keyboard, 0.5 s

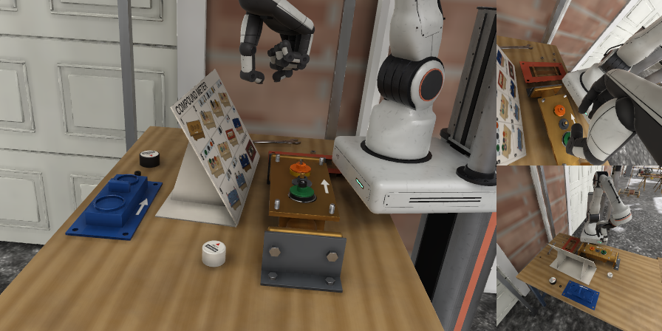R 53 193 854, 1 100 -1, 79 0 61, 12, tips 25 43 154, 25 90 157, 9 62 106, -14 57 94, -30 55 85. Base. Camera 516, 2 40 92, 100 -6 0

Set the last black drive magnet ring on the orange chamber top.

> a98 f1 w66 q1
